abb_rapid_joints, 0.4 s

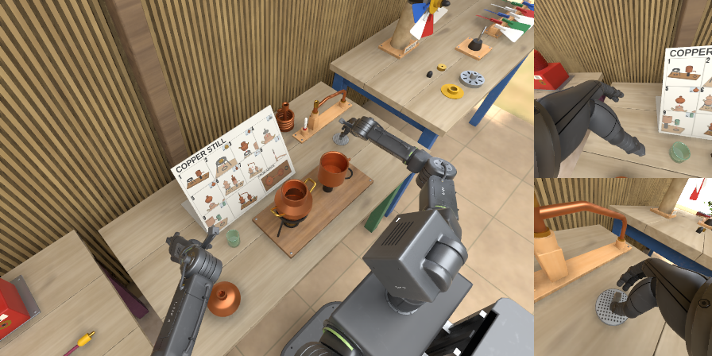R joints 41 65 -41 74 38 -56 90, 592 -563 46, 40 15 -90, 34 -94 0, 28, tips 13 19 104, 20 60 106, 5 60 105, -8 34 56, -18 33 50. L joints 130 66 -122 126 63 -58 110, 521 220 243, 27 -46 -85, -86 -51 0, 81, tips 12 10 103, 20 -88 105, 5 -89 105, -8 -34 56, -18 -33 50. Torso joints 583. Base. Camera 95 333 1099, 42 -39 -82, -68 -73 0
T_ROB_R: MoveAbsJ [41.2,64.6,-41.3,73.5,38.2,-56.3,90.3], vmax, fine, tool0;
T_ROB_R: g_MoveTo 28.2;
T_ROB_R: Set_thumb [12.6,19.0,104.4];
T_ROB_R: Set_index [19.7,59.6,105.6];
T_ROB_R: Set_middle [5.0,60.1,105.4];
T_ROB_R: Set_ring [-8.3,33.9,55.6];
T_ROB_R: Set_little [-18.2,32.8,50.2];
T_ROB_L: MoveAbsJ [129.9,66.4,-122.5,126.1,63.4,-58.1,110.0], vmax, fine, tool0;
T_ROB_L: g_MoveTo 80.6;
T_ROB_L: Set_thumb [12.4,10.1,103.0];
T_ROB_L: Set_index [20.1,-88.5,104.6];
T_ROB_L: Set_middle [4.9,-89.0,105.2];
T_ROB_L: Set_ring [-8.3,-33.6,55.7];
T_ROB_L: Set_little [-18.0,-32.5,50.4];
Set_torso [583.2];
Set_base [0.0,0.0,0.0];

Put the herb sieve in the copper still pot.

T_ROB_R: MoveAbsJ [41.0,63.7,-41.5,72.7,37.1,-55.6,90.7], vmax, fine, tool0;
T_ROB_R: g_MoveTo 25.6;
T_ROB_R: Set_thumb [12.7,21.5,104.4];
T_ROB_R: Set_index [19.7,56.6,105.7];
T_ROB_R: Set_middle [5.0,57.7,105.4];
T_ROB_R: Set_ring [-8.3,33.9,55.7];
T_ROB_R: Set_little [-18.1,32.9,50.3];
T_ROB_L: g_MoveTo 80.0;
T_ROB_L: Set_thumb [12.4,11.0,102.5];
T_ROB_L: Set_index [20.1,-88.6,104.7];
T_ROB_L: Set_middle [4.9,-89.6,105.2];
T_ROB_L: Set_ring [-8.4,-33.7,55.1];
T_ROB_L: Set_little [-17.9,-32.5,50.4];
Set_base [-0.2,-0.1,0.0];
